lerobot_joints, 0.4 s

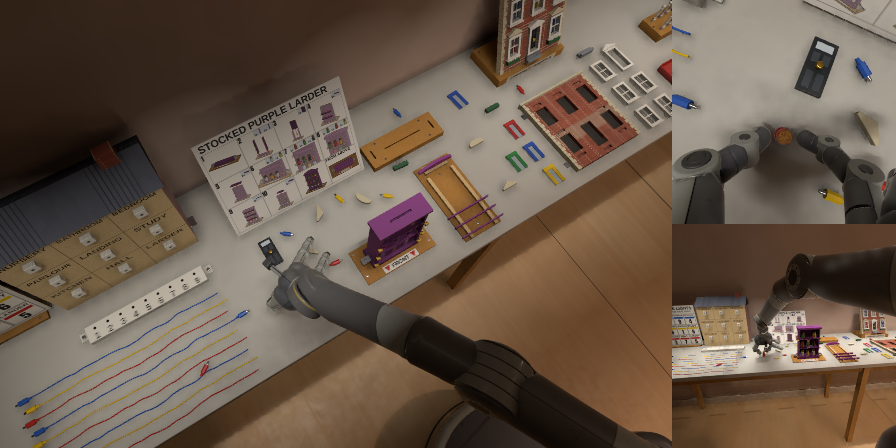R joints -15 75 0 47 -23 38 97, 892 197 45, 44 0 -90, 13 -99 7, 27, tips 0 -26 176, 30 125 157, 0 24 178, -30 125 157. Torso joints 842. Base. Camera 545 342 1300, 28 -26 -92, -68 -74 0
{"j1.pos": -15.4, "j2.pos": 75.1, "j3.pos": 0.4, "j4.pos": 47.2, "j5.pos": -23.3, "j6.pos": 38.4, "j7.pos": 96.5, "grip.pos": 18, "thumb_x.pos": 0.0, "thumb_y.pos": -26.4, "thumb_z.pos": 176.1, "index_x.pos": 30.3, "index_y.pos": 125.0, "index_z.pos": 156.6, "middle_x.pos": 0.0, "middle_y.pos": 24.4, "middle_z.pos": 177.8, "ring_x.pos": -30.3, "ring_y.pos": 125.1, "ring_z.pos": 156.6, "t1.pos": 842.5, "forward.pos": 0.0, "left.pos": 0.0, "turn_left.pos": 0.0}

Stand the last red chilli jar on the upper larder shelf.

{"j1.pos": -15.4, "j2.pos": 75.0, "j3.pos": 0.4, "j4.pos": 47.4, "j5.pos": -23.2, "j6.pos": 38.3, "j7.pos": 96.6, "grip.pos": 9, "thumb_x.pos": 0.0, "thumb_y.pos": -21.9, "thumb_z.pos": 175.1, "index_x.pos": 30.3, "index_y.pos": 123.0, "index_z.pos": 158.6, "middle_x.pos": 0.0, "middle_y.pos": 19.9, "middle_z.pos": 176.8, "ring_x.pos": -30.3, "ring_y.pos": 123.1, "ring_z.pos": 158.6, "t1.pos": 842.4, "forward.pos": -0.1, "left.pos": 0.0, "turn_left.pos": 0.0}
